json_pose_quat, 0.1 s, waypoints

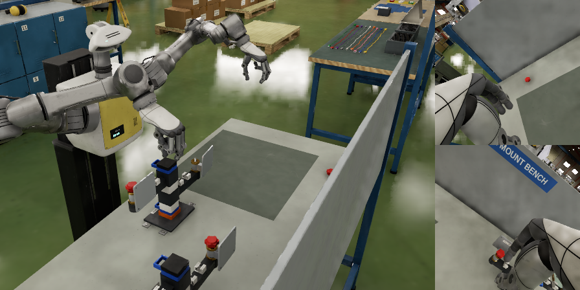R 563 -274 358, 0 -1 -100, 100 0 0, 11, tips 15 32 134, 17 70 135, 7 47 80, -11 44 71. L 475 431 336, 0 0 -100, -99 -17 0, 46, tips 14 -20 134, 25 -82 135, 6 -82 135, -11 -44 71. Base. Camera 1158 -1042 940, -44 75 -50, 86 51 1
{"right": {"position": [0.563, -0.274, 0.358], "rotation": [0.000, 0.707, 0.708, -0.003], "gripper": 0.011, "thumb": [0.015, 0.032, 0.134], "index": [0.017, 0.070, 0.135], "middle": [0.007, 0.047, 0.080], "ring": [-0.011, 0.044, 0.071]}, "left": {"position": [0.475, 0.431, 0.336], "rotation": [0.002, 0.765, -0.644, 0.001], "gripper": 0.046, "thumb": [0.014, -0.020, 0.134], "index": [0.025, -0.082, 0.135], "middle": [0.006, -0.082, 0.135], "ring": [-0.011, -0.044, 0.071]}, "base": [0.000, 0.000, 0.000]}

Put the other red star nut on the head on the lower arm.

{"right": {"position": [0.564, -0.276, 0.358], "rotation": [-0.001, 0.706, 0.708, -0.002], "gripper": 0.010, "thumb": [0.015, 0.031, 0.134], "index": [0.017, 0.069, 0.135], "middle": [0.007, 0.046, 0.080]}, "left": {"position": [0.475, 0.430, 0.337], "rotation": [0.002, 0.764, -0.645, 0.000], "thumb": [0.013, -0.020, 0.134], "middle": [0.006, -0.083, 0.136]}, "base": [-0.001, 0.036, 0.000]}
